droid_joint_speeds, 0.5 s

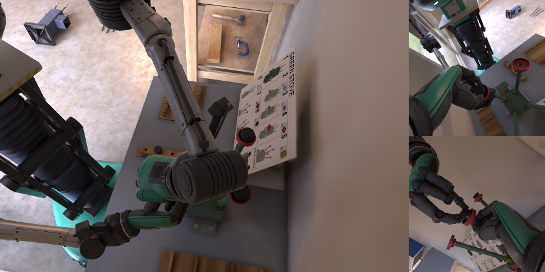R joints 19 5 -34 65 143 -36 -36, 494 113 347, -8 98 18, 99 6 8, 0, tips 16 47 121, 23 52 125, 5 44 122, -10 43 56, -22 42 51. L joints 89 7 -100 43 117 -107 -124, 496 88 401, 7 17 -98, 95 27 12, 19, tips 15 -30 124, 25 -64 125, 5 -65 125, -10 -43 56, -22 -42 51. Torso joints 449. Base. Camera 633 -29 883, -26 42 -87, 84 55 2

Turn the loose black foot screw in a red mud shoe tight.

[0.00, 0.00, 0.00, 0.01, 0.00, 0.00, 0.00, 1.00, 0.000, 0.000, 0.000, 0.000, 0.000, 0.000, 0.000, 0.007, 0.008, 0.000, 0.000, 0.000, 0.000, 0.000, 0.000, 0.00, 0.16, 0.07, 0.22, 0.04, 0.18, 0.35, 0.77, -0.003, 0.067, 0.028, 0.007, -0.036, 0.012, 0.000, -0.035, 0.014, 0.000, 0.000, 0.000, 0.000, 0.000, 0.000, 0.000, 0.000, 0.000, 0.000]
